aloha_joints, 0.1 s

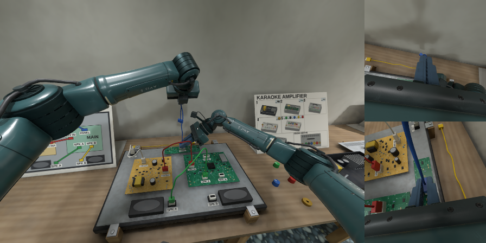R joints 66 33 -64 74 -69 68 -61, 556 -67 75, 0 78 -63, 100 -1 0, 9. L joints 104 0 -84 70 -120 83 69, 610 -67 270, 71 -2 -71, -2 -100 1, 1. Torso joints 308. Base. Camera 119 -11 461, 85 -11 -51, -13 -99 0
[1.817, 0.002, -1.471, 1.217, -2.101, 1.451, 1.202, 0.01, 1.153, 0.585, -1.112, 1.293, -1.205, 1.180, -1.071, 0.08, 0.308, 0.000, 0.000, 0.000]

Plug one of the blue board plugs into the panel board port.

[1.816, 0.002, -1.472, 1.217, -2.102, 1.449, 1.202, 0.00, 1.152, 0.579, -1.112, 1.283, -1.205, 1.182, -1.077, 0.19, 0.309, 0.000, 0.000, -0.001]
